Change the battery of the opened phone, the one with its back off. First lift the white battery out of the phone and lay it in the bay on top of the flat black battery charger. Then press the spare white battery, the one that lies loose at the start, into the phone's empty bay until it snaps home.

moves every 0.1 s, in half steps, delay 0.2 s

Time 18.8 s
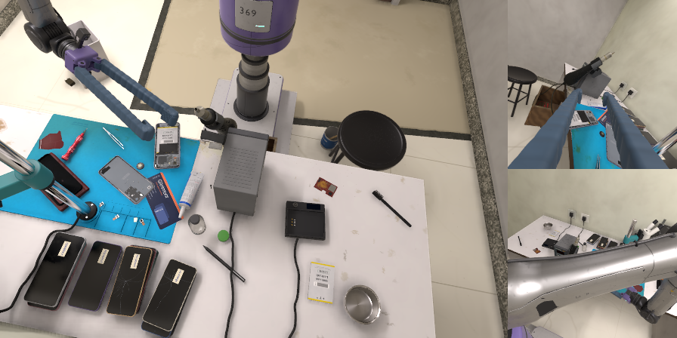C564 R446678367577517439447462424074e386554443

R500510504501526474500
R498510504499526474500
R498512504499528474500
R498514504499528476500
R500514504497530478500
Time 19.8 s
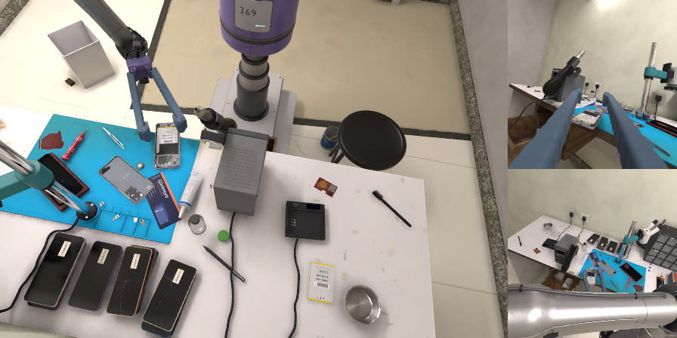C564 R445686369535486407406494466074e378597458

R500518504495526490500
R498516502496522494500
R500514502498516496500
R500508502500508498500
hold
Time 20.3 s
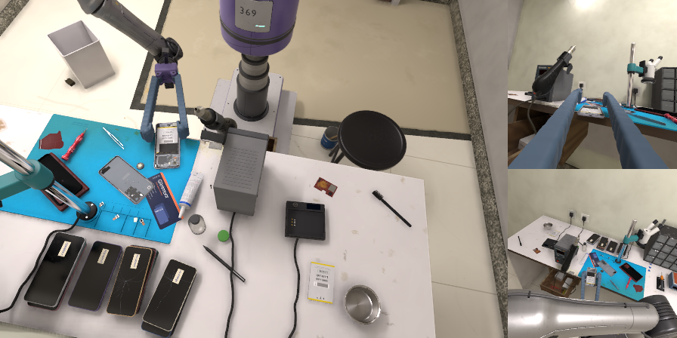C564 R445692370512481402401500488074e383617456

hold
R500496500500500500500
R500496500500500500495
R498500500
R498504500498500502500
R498506500
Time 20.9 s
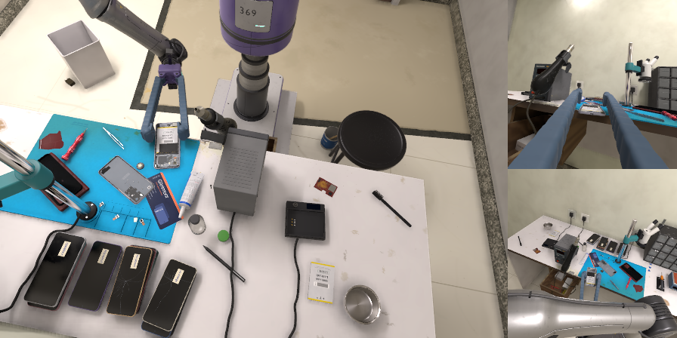C564 R445692370510481402401501489069e383618455

R498506500
R500506502
R500506502
R500504500
R500502500
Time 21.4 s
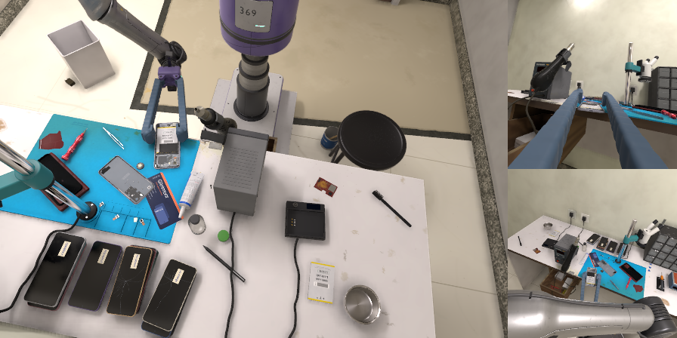C564 R444695370510480403401500489069e384620456

R502502502
R500502502
R500498500
hold
hold
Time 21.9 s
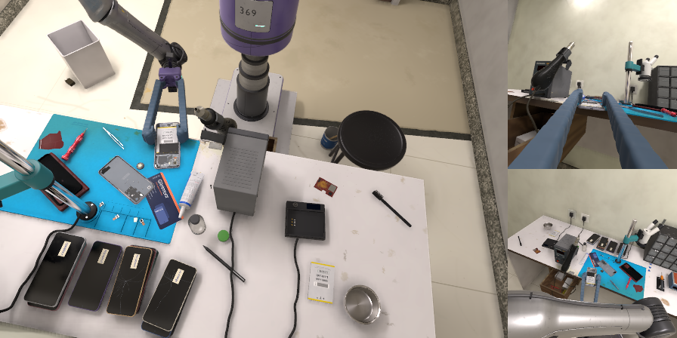C564 R444696370510480402401500490069e384621456

hold
hold
hold
R500498500500500500487
hold
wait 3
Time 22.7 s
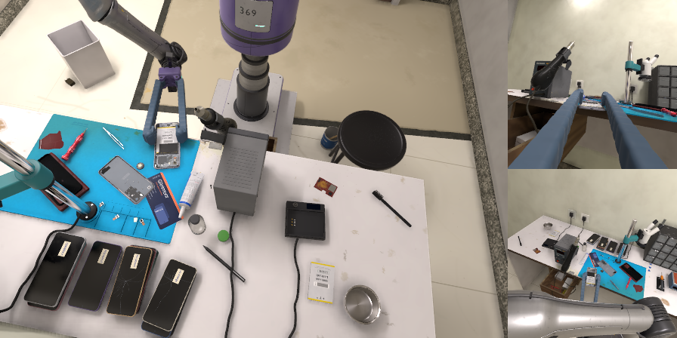C564 R444696370510481402401500489063e384621456

R500498500506502502492
R502500498514502501500
R502504498520500503500
R500504496522498503500
R500504498520498503500
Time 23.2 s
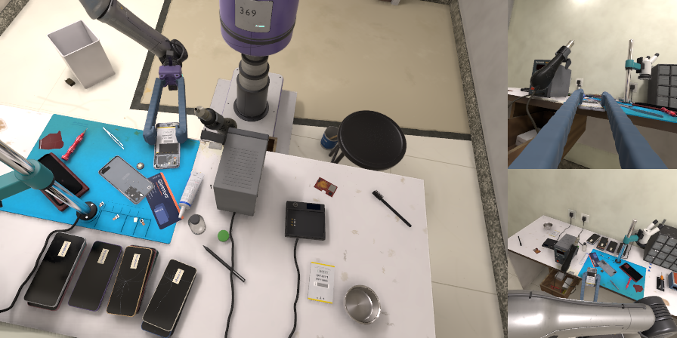C564 R444696369509487401400500491063e382615456

R500504500516498501500
R500502500
R500498502
R500492500
R500488500
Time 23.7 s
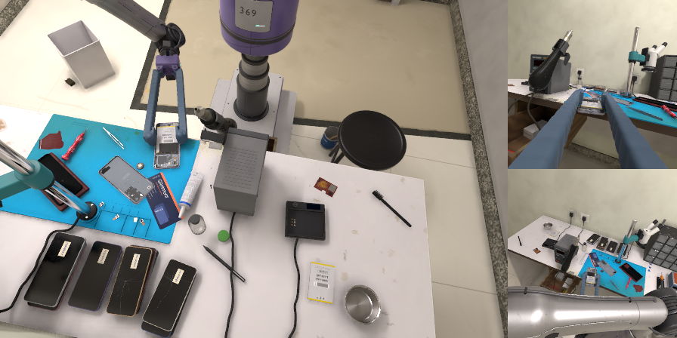C564 R444696369510500400400500490062e380604455

hold
hold
R499496518
R498496534500500502500
R496496546
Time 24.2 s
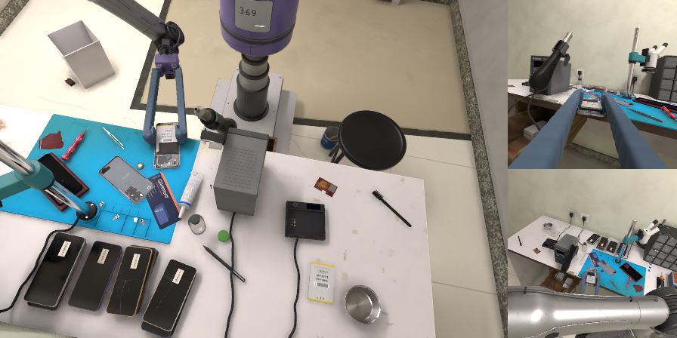C564 R444695369510500401401500490062e379602457

R496498544
R496500532
R497502518
hold
R500498502500500500516
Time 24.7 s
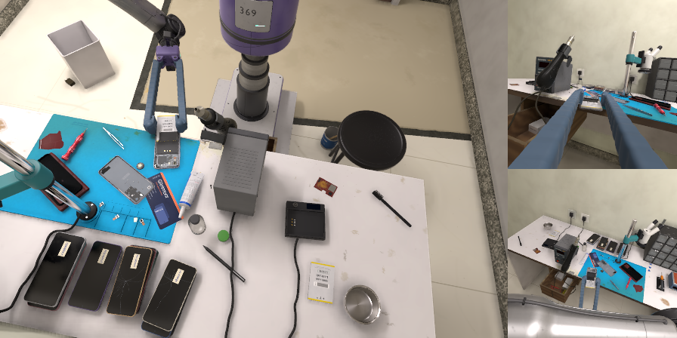C564 R443695379510500400400499490062e375604473

hold
hold
hold
hold
hold
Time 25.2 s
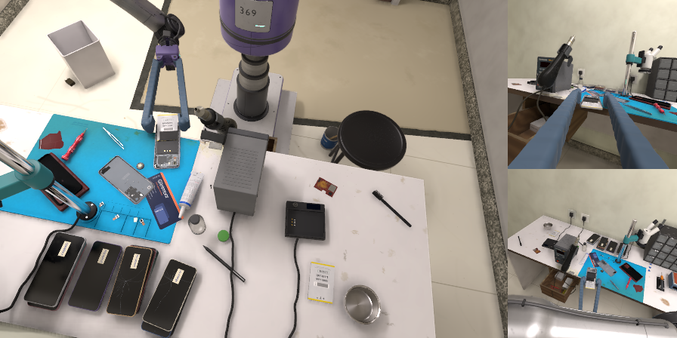C564 R443696379510501401401499490078e375604473

hold
R500498500
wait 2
R500490500500492500500
R502482502502482500500
R502476504502474502500
R502474506502470506500
R500476506504466508500
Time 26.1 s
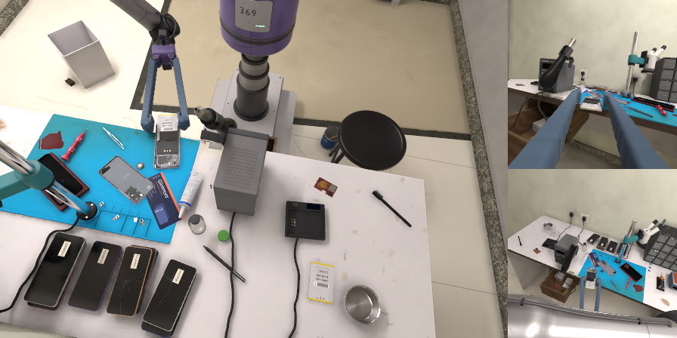C564 R443693379518501402402499482078e374594474

R500474508507464510500
R500476508507464514500
R502478506507466516500
R502478506505466516500
R502478506503468518500
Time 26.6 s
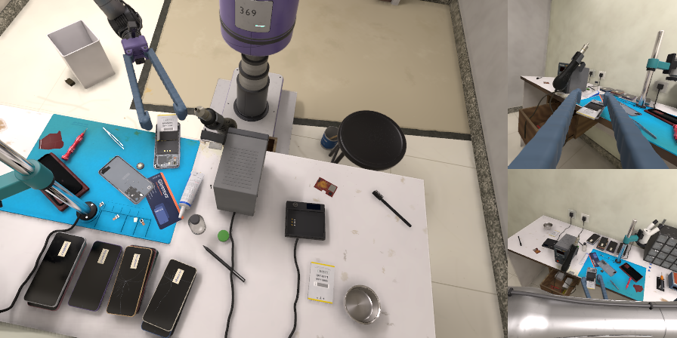C564 R444687381548509413413492451078e375569468

R500482508503468520500
R500482508501468522500
R500484506499470522500
R502486506499470522500
R502486506497470524500
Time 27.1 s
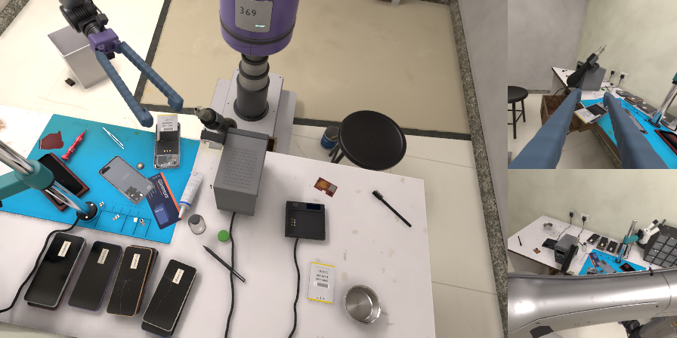C564 R444683383569522432435480427078e381550458

R500488506495472524500
R500490508495472524500
R498492508495472524500
R500492506493472524500
R500494506493474524500
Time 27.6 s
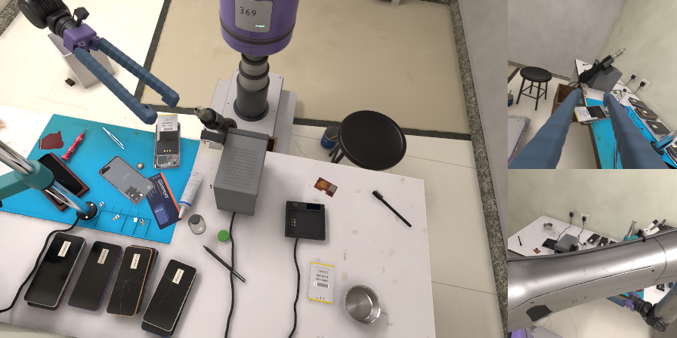C564 R444680384579537451463465414078e389535447

R500494506491474524500
R500494506491472524500
R500498506491472526500
R500498506491472526500
R500500508491472524500
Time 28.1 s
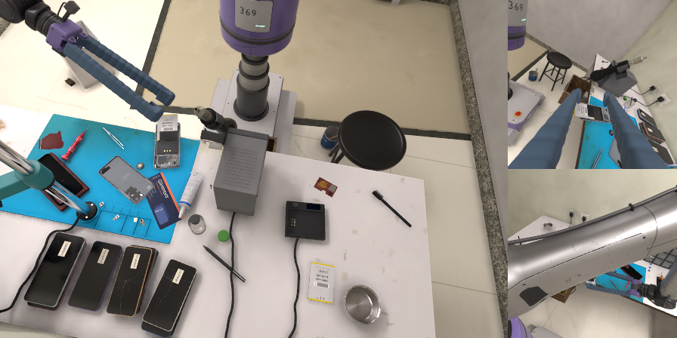C564 R444679386579553468495454411078e399522439

R498500506489472525500
R498500504489472525500
R500500506491472524500
R500502506491472522500
R500504506489472523500
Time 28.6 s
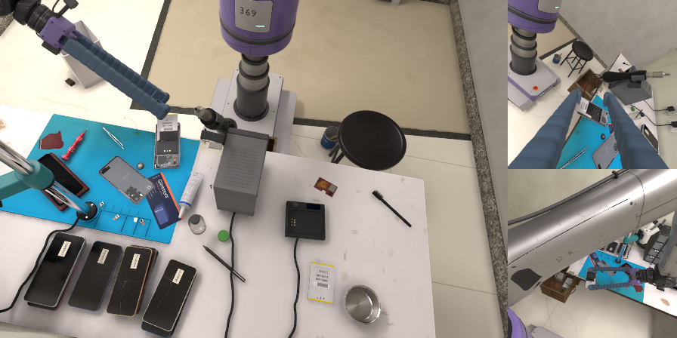C564 R444680387571568482529449419078e410509432

R500504506489472525500
R498504506491472524500
R500504506493472524500
R498506506493472524500
R498506506493470522500
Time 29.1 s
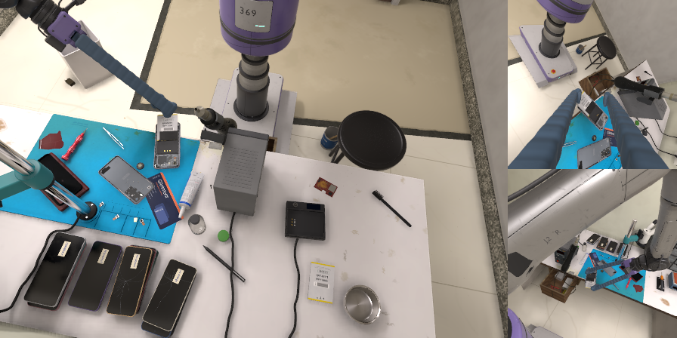C564 R444682388557581492560452436078e423498428

R498508506493470522500
R498508504493470522500
R500508506493470524500
R498508504495470524500
R498510504497470522500
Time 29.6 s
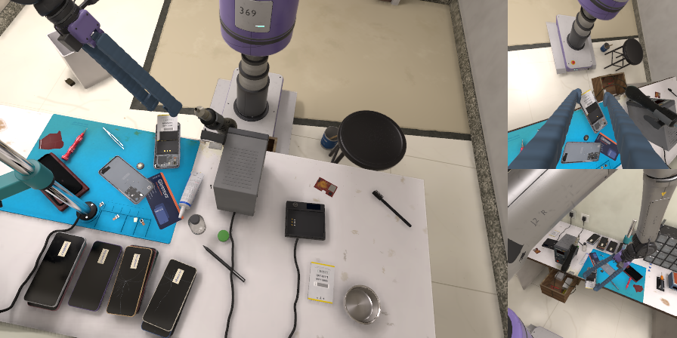C564 R443685389540592499584463459078e436489423

R498510506497470522500
R498510506499470524500
R500512506499470524500
R500514504499470522500
R498512504501472520500
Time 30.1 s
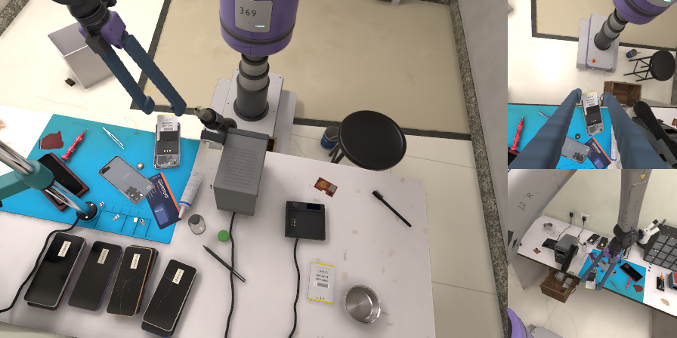C564 R443688391518598505597482486078e449484417

R498510504503476518500
R500510504503482514500
R500508502501488510500
R500502502500494506500
R500498502
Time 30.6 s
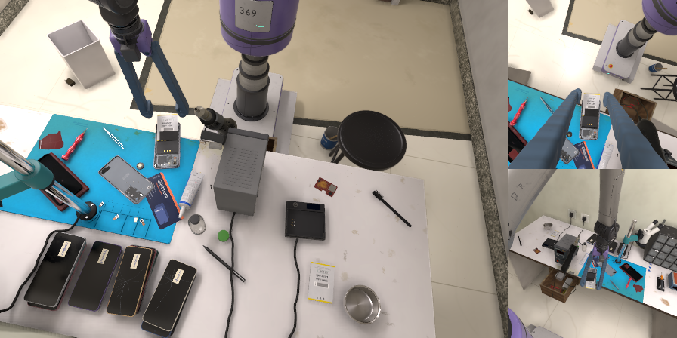C564 R442692391501600509600498508078e459484411

hold
hold
R500508502
R498520502500498500500
R498526502
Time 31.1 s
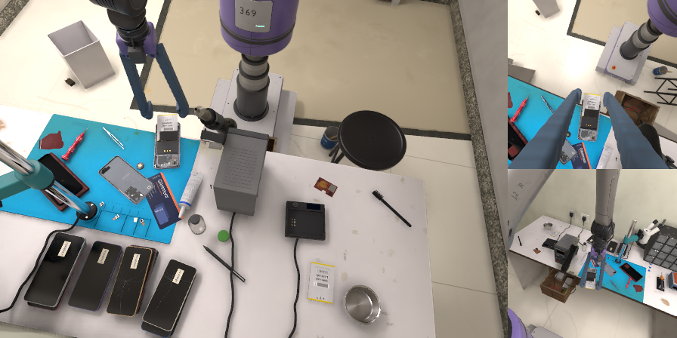C564 R442693391499600509600500510078e459485410

R500526502
R500518502
R500510502
hold
R500498502500500500500
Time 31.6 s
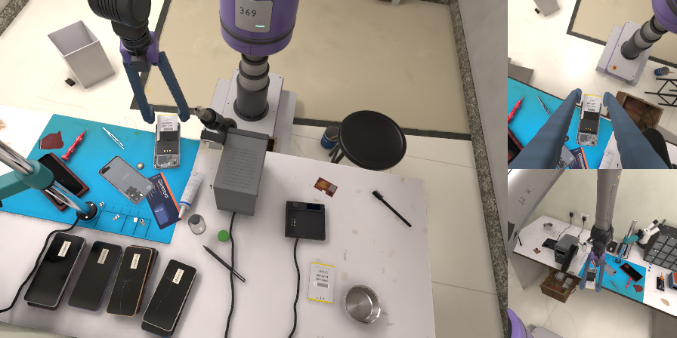C564 R442700392499600509599500511078e457490406

hold
hold
R500498500500500500479
hold
hold
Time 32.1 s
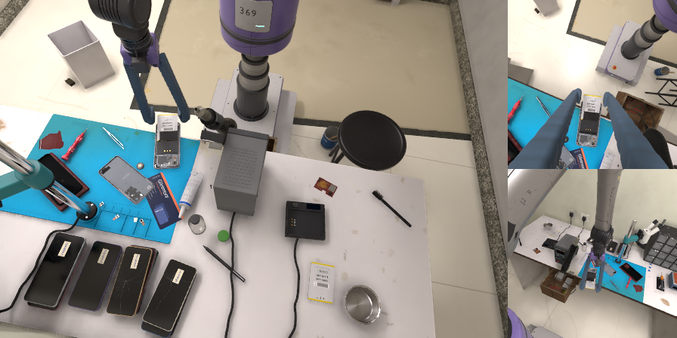C564 R442700392499600509599500511078e457490406

hold
R500496502
R500492502500500500495
R500488502
R500478502
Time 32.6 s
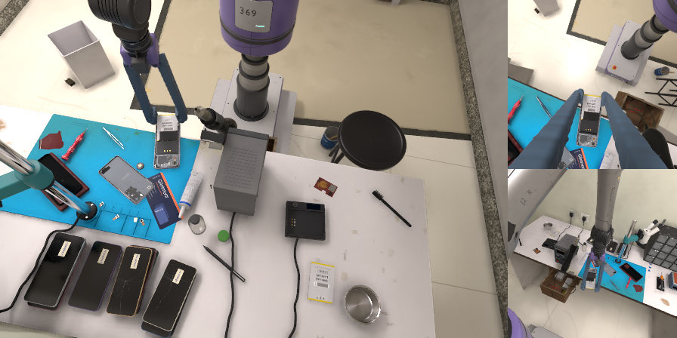C564 R442700392499600509599500511062e457490406

R500470502
R500466502
R500470502
R500482502
hold
